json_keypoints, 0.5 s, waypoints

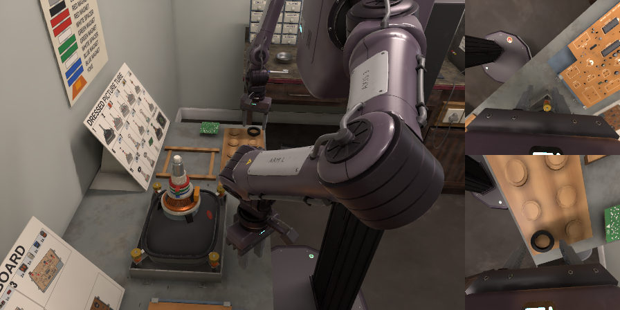R 188 -421 53, 0 0 -100, 94 -33 0, 68. L 254 282 160, 0 0 -100, 76 66 0, 38. Base. Camera 322 775 834, -3 -79 -61, -100 3 2
{"right": {"points": [187.7, -421.3, 172.9, 145.8, -406.8, 52.9, 229.3, -435.8, 52.9]}, "left": {"points": [253.8, 282.1, 279.9, 275.4, 300.5, 159.8, 231.8, 262.7, 160.1]}, "base": [0.0, 0.0, 0.000]}

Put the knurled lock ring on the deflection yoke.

{"right": {"points": [187.9, -420.6, 152.0, 146.3, -406.6, 31.9, 229.9, -435.6, 32.1]}, "left": {"points": [253.9, 282.1, 280.0, 275.5, 300.4, 159.8, 231.8, 262.6, 160.1]}, "base": [0.0, 0.1, 0.000]}
